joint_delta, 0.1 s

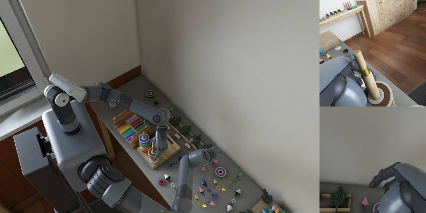R joints 38 61 -64 105 29 -43 91, 617 -167 196, 6 38 -92, 98 -21 -3, 48, tips 17 2 124, 27 90 125, 6 43 74, -13 40 67. L joints 36 36 -57 97 88 -73 -42, 400 21 116, -35 8 -93, 17 99 2, 48, tips 17 -3 124, 28 -90 125, 6 -43 69, -13 -40 62. Torso joints 795. Camera 67 -662 1479, 30 55 -78, 88 -48 -1

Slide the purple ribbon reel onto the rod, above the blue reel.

R491480504473478491522501t500500500i500501500m500500500r500500500 L505514512530508488522501t500501500i500499500m500500505r500500503
